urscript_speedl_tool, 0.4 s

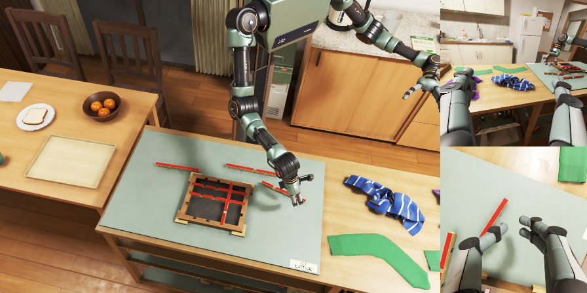R 301 1188 651, 30 95 -2, 15 -6 -99, 18, tips 0 -18 145, 12 17 147, -12 17 146. L 852 1008 1000, -44 11 -89, -90 -1 44, 126, tips 0 75 145, 12 -74 147, -12 -74 147. Base. Camera 1290, 0 80 61, 100 0 0

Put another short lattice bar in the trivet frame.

speedl(in_tool([-0.019, -0.050, -0.004, -0.12, -0.14, 0.38]), a=5) # right
rq_move(203) # right
set_thumb([0.000, -0.012, 0.000]) # right
set_index([0.000, 0.011, -0.003]) # right
set_middle([0.000, 0.010, 0.000]) # right
speedl(in_tool([0.000, 0.000, 0.000, 0.00, 0.00, 0.00]), a=5) # left
rq_move(0) # left
set_thumb([0.000, 0.000, 0.000]) # left
set_index([0.000, 0.000, 0.000]) # left
set_middle([0.000, 0.000, 0.000]) # left
set_base([0.000, 0.000, 0.000])
